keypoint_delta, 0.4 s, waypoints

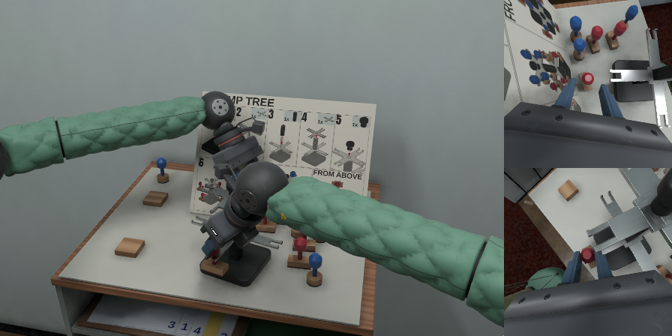R -79 607 817, -43 82 38, 67 1 74, 25. L 3 625 1038, 44 82 -37, -65 0 -76, 43. Camera 726, -1 48 88, 100 1 0

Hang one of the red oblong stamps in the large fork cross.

R501507503517501518483500481 L500500500500500500500500500
